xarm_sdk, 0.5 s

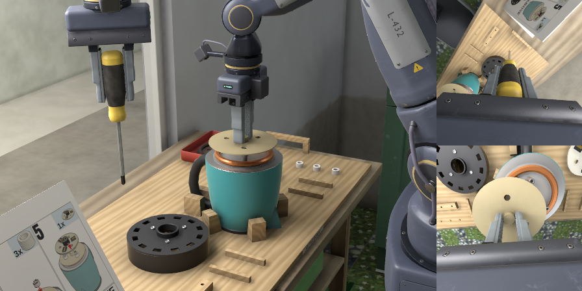R 469 32 217, 0 0 -100, -1 -100 0, 21. L 518 336 379, -1 0 -100, 82 57 -1, 29. Base. Camera -36 1041 652, 45 -81 -38, -88 -48 -2
right.set_servo_cartesian([469.0, 31.9, 217.2, -179.7, -0.1, -0.4])
right.set_gripper_position(161)
left.set_servo_cartesian([518.4, 336.1, 378.5, -179.5, -0.6, 124.8])
left.set_gripper_position(223)
base.move(0.0, 0.0, 0.0)

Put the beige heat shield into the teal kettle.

right.set_servo_cartesian([487.4, -9.4, 212.0, -179.9, -0.5, -0.9])
right.set_gripper_position(110)
left.set_servo_cartesian([518.4, 335.9, 378.8, -179.6, -0.7, 124.8])
left.set_gripper_position(1)
